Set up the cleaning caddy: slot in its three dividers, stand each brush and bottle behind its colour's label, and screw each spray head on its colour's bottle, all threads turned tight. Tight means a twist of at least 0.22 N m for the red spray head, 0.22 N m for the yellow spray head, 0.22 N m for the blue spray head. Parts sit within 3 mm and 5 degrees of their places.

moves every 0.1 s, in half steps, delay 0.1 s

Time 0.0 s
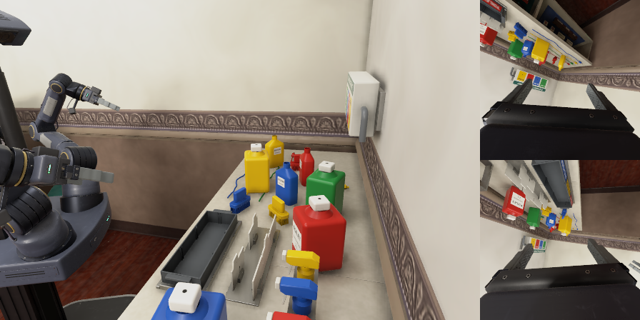C521 R423563393553549570415524548110e337520406 L365556567585550516470522593110e265581581

hold
R500496500 L500496500
R500484500e500484500 L500484500e500486500
R500468500e500468500 L500470500e500470500
R500458500e500458500 L500458500e500458500
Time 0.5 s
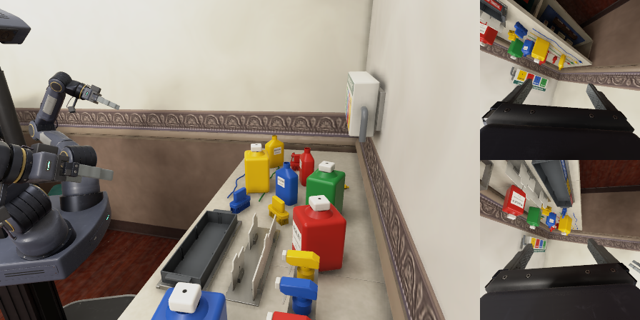C521 R422562393553549570415523548110e337519406 L365554567585550516470522593110e265579581

R500448500e498458501 L500448500e502450499
R500448500e498458501 L500448500e502450499
R501458502e500460500 L500456500e500458500
R501460502e500458500 L502460499e500460500
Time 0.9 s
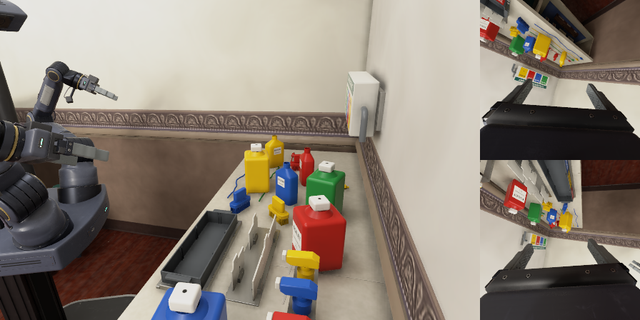C521 R422550393553549570415524548110e337510407 L365543567585550516470522593110e265569581

R500458500e500458500 L502458499e500458500
R500458500e500458500 L500460500e500460500
R500462500e502460499 L500462500e500462500
R500460500e502458499 L500460500e500460500
